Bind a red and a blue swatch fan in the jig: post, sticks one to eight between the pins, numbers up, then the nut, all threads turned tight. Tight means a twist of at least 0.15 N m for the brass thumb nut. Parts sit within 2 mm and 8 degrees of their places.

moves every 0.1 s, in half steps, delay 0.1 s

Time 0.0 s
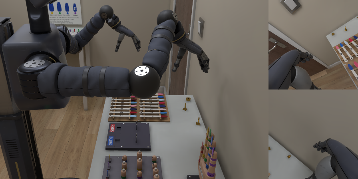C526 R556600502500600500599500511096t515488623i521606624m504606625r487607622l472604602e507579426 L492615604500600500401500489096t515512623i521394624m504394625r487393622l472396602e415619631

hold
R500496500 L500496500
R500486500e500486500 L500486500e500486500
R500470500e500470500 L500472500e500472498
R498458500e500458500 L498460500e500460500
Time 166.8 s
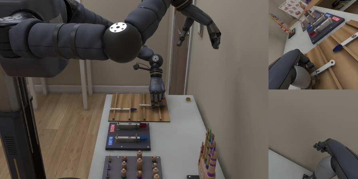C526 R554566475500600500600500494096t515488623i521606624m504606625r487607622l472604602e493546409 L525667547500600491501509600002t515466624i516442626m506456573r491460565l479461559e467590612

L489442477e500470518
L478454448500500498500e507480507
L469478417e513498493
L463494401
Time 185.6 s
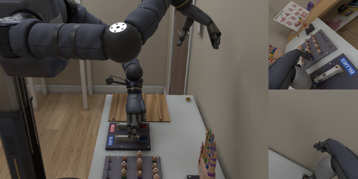C526 R554566475500600500600500494096t515488623i521606624m504606625r487607622l472604602e493546409 L499654478502600491498509600096t515512623i524395624m506394625r490460566l479461559e483600584

L547502559500462502500t500485501i500515501m500512500
L556504572502448502500t500487500i500513500m500512500
L561504578502444500500t500487500i500513500m500512500
L563502576502442500500t500486500i500512500m500512500
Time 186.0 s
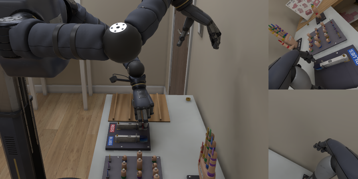C526 R554566475500600500600500494096t515488623i521606624m504606625r487607622l472604602e493546409 L509654490503600493471508595072t515496624i524411625m506406625r490460566l479461559e478600592

L561504576502442502500t500486500i500512500m500512500
L561504578502442502500t500489500i500510500m500512500
L563504580502440502500t500497500i500505500m500512500
L563504578502440502500t500498500i500504500m500505500
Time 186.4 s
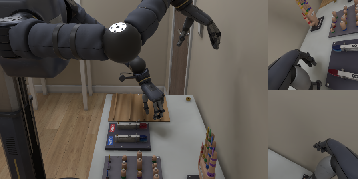C526 R554566475500600500600500494096t515488623i521606624m504606625r487607622l472604602e493546409 L522655507504600496433506574040t515479624i524426625m506422625r490460566l479461559e469602600

L563504578502442502500t500498500m500504500
L565504575502442502500t500499500m500499500e494504501
L563504576502440502500t500498500m500502500e500504496
L563502578502440500500i500501500
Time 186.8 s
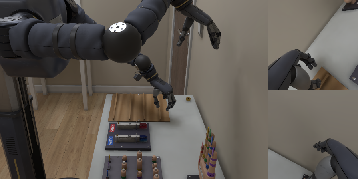C526 R554566475500600500600500494096t515488623i521606624m504606625r487607622l472604602e493546409 L536656525503600499407504536033t515477624i524430625m506429625r490460566l479461559e466603601

L563504578500442502500t500499500i501500500
L563504578500442502500i500499500
L563502576500442502500i500499500
L563504576500442502500
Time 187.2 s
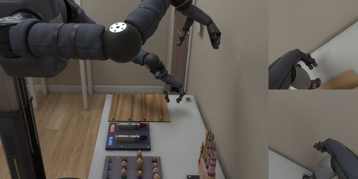C526 R554566475500600500600500494096t515488623i521606624m504606625r487607622l472604602e493546409 L550657543502600500400502492031t515476624i524430625m506430625r490460566l479461559e467605598

L565504577500442502500
L563506578500442500500i500501500e539492466
L558508572500446500500
L551508563500452500500
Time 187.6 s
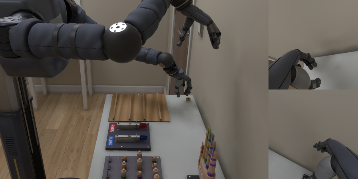C526 R554566475500600500600500494096t515488623i521606624m504606625r487607622l472604602e493546409 L564658560500600500414500449031t515476624i524430625m506430625r490460566l479461559e474605591

L537512546500466502500
L525514529502482500500
L511510513502492500500
L502504504500498500500
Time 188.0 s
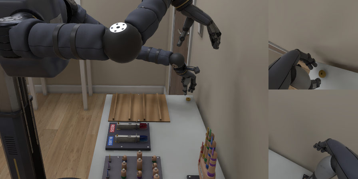C526 R554566475500600500600500494096t515488623i521606624m504606625r487607622l472604602e493546409 L573661571500600500431500428031t515476624i524431625m506430625r490460566l479461559e481603584

hold
hold
L499516494
L499534490
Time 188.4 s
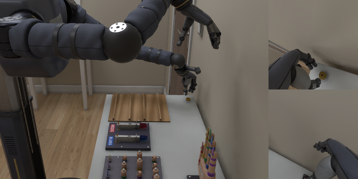C526 R554566475500600500600500494096t515488623i521606624m504606625r487607622l472604602e493546409 L574661572500600500431499427031t515476624i524431625m506430625r490460566l479461559e481603583

L499536492
L500526498
L500520498
L500514500
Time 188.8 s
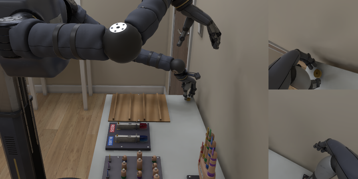C526 R554566475500600500600500494096t515488623i521606624m504606625r487607622l472604602e493546409 L574668570500600500431499427031t515476624i524431625m506430625r490460566l479461559e481605580

L500506500
hold
Lt500496500i500504500m500504500
Lt500495500i500505500m500505500
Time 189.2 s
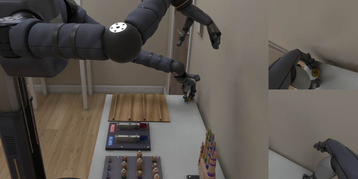C526 R554566475500600500600500494096t515488623i521606624m504606625r487607622l472604602e493546409 L574670570500600500431499427031t515476624i524431625m506430625r490460566l479461559e481605579

Lt500495500i500505500m500505500
Lt500495500i500505500m500505500
L500500500t500496500i500505500m500505500
Lt500499500i500501500m500501500
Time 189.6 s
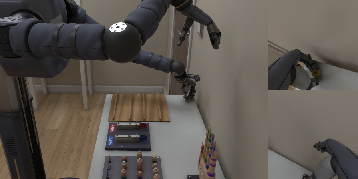C526 R554566475500600500600500494096t515488623i521606624m504606625r487607622l472604602e493546409 L574670570500600500431500427019t515471625i524436626m506436625r490460566l479461559e481605579

Lt500495498i499502499m500501499r500500499
Lt501490497i499503498m500502498r500500497l500500497
Lt501488496i499505498m500504498
L500490500t501490497r500500497l501500497
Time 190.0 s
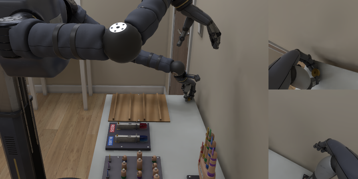C526 R554566475500600500600500494096t515488623i521606624m504606625r487607622l472604602e493546409 L574670570500600500431499427018t515469624i524437625m506437625r490460564l479461558e481605579

L496480496500502498500i499506498m500505498r500500497l501499498
L480468484500510498500l501499498
L459464470502516500500r500500497l500500498
L439470454500524500500i499506499l500500498e461510548
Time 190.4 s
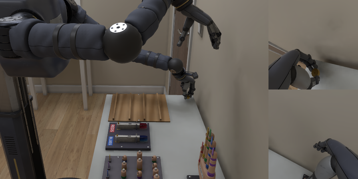C526 R554566475500600500600500494096t515488623i521606624m504606625r487607622l472604602e493546409 L571665568501600500428500431017t515469624i524437625m506437625r490460561l479460555e479605582

L423482442500530500500r500499497l500500498e455510549
L417488437500534502500
L416490435500534502500r500499498l500499498
L416492435500534502500
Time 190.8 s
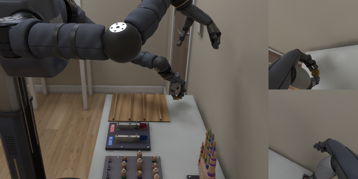C526 R554566475500600500600500494096t515488623i521606624m504606625r487607622l472604602e493546409 L554661555501600500414501449017t515469624i524437625m506437625r490459558l479460553e470608592

L418492434498534500500
L419490436498534500500r500499499l500499499
L417490437500534502500e476500519
L419492436500532502500e481500514
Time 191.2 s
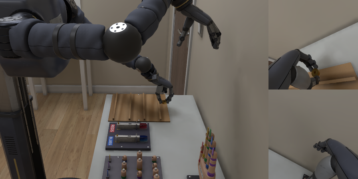C526 R554566475500600500600500494096t515488623i521606624m504606625r487607622l472604602e493546409 L536659541501600500404501473017t515469624i524437625m506437625r490459556l478459551e462610598

L419492436500532500500r499498499e483504510
L419490436500534500500
L419490436500534502500
L419490436498532502500
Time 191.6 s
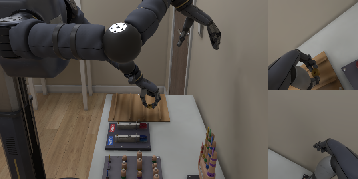C526 R554566475500600500600500494096t515488623i521606624m504606625r487607622l472604602e493546409 L517657527501600501400501498017t515469624i524437625m506437625r490457556l478458551e458610600

L419492436498534502500
L419492436500534500500
L419490438500532500500e496514482
L423490440500530500500e500514480
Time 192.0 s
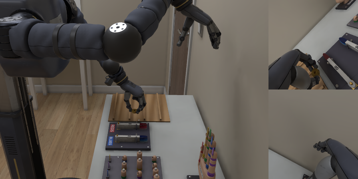C526 R554566475500600500600500494096t515488623i521606624m504606625r487607622l472604602e493546409 L499655513501600500403501524017t515469624i524437625m506437625r490457556l478458551e455614598

L432492447500528500500e500514478
L445494458500520502500
L463496472500510502500
L480498486
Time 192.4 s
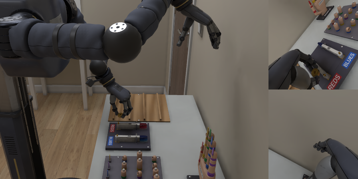C526 R554566475500600500600500494096t515488623i521606624m504606625r487607622l472604602e493546409 L485653502500600500409500540017t515469624i524437625m506437625r490457556l478458551e455617593

L493500495498502500500
hold
hold
L502512502
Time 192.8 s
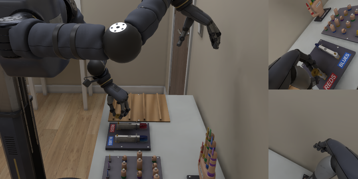C526 R554566475500600500600500494096t515488623i521606624m504606625r487607622l472604602e493546409 L484653501500600500409500542017t515469624i524437625m506437625r490457556l478458551e454618591

L502524502
L500526502
L500518500
L500514500
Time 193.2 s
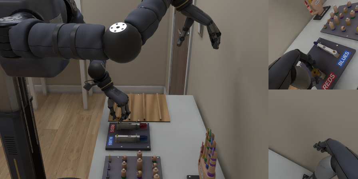C526 R554566475500600500600500494096t515488623i521606624m504606625r487607622l472604602e493546409 L484657501500600500409500542017t515469624i524437625m506437625r490457556l478458551e453618592

L500510500
L500510500
L500508500
L500504500
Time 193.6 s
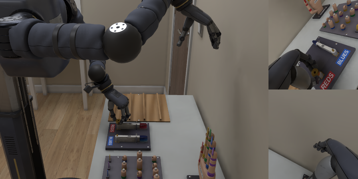C526 R554566475500600500600500494096t515488623i521606624m504606625r487607622l472604602e493546409 L484660501500600500409500542017t515469624i524437625m506437625r490457556l478458551e452618592

hold
hold
L500502500502544500500t501488497i499508498
L500502500502586500500e563430558
L500502502500600502500
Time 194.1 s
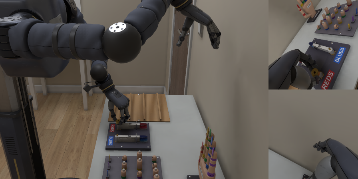C526 R554566475500600500600500494096t515488623i521606624m504606625r487607622l472604602e493546409 L484660501501600501421500561016t515469624i524438625m506437624r490457556l478458551e454616595

L500502502500602502500
L500500502498598502500
L500500502498592502500
L500500502500588502500
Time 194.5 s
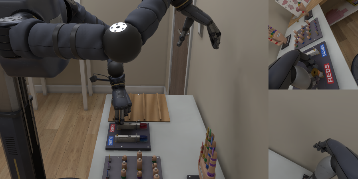C526 R554566475500600500600500494096t515488623i521606624m504606625r487607622l472604602e493546409 L484660501500600500483500599016t515469624i524438625m506437624r490457556l478458551e471597603

L502500500500584502500
L502502500500584502500
L502502502500588500500
L500500502500594500500
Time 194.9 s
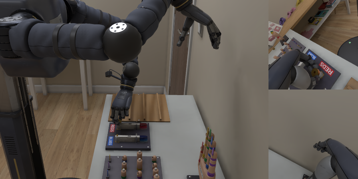C526 R554566475500600500600500494096t515488623i521606624m504606625r487607622l472604602e493546409 L485660501500600501546499589016t516469624i524438626m506437624r490457556l478458551e487584595

L500500500500598502500
L500502498500602502500
L500502498500602500500
L500502498502602500500e532492406
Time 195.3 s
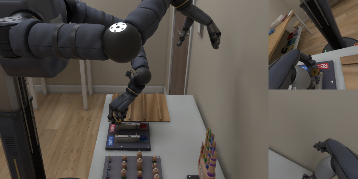C526 R554566475500600500600500494096t515488623i521606624m504606625r487607622l472604602e493546409 L485660501500600500594500534016t516469624i524438626m506437624r490457556l478458551e495584580

L500502500502602500500
L500500500500602500500e520486409
L500500500500602500500
L500502500500602500500
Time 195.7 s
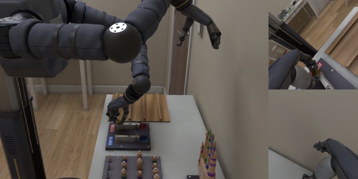C526 R554566475500600500600500494096t515488623i521606624m504606625r487607622l472604602e493546409 L485660501500600500591500458016t516469624i524438626m506437624r490457556l478458551e501582560

L500502498500602500500e506478429
L500502498500602498500
L498502500502602498500
L498502500502598500500t501491498i498506498m500503500e499496468
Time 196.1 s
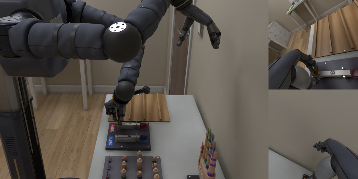C526 R554566475500600500600500494096t515488623i521606624m504606625r487607622l472604602e493546409 L485660501500600500534500406016t515469624i524438626m506437624r490457556l478458551e502578545

L500500500500576502500t500497499i499502499m500501500e495512490
L500500500500544500500t500501500i500499500m500499500
L500502500500480500500t500502500i501498500m500498500
L500500500500420500500t500503500i500497500m500496500
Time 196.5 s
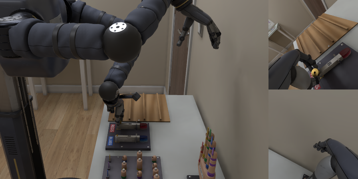C526 R554566475500600500600500494096t515488623i521606624m504606625r487607622l472604602e493546409 L484660501500600500490500401019t516471624i524437626m506436625r490457556l478458551e502578541

L500498502500394500500t500503500i500496500
L500498502500392500500
L500498502500392500500i500497500r500501502l500501501
L500498502498392500500t500501500r500502506l501502505e491518569
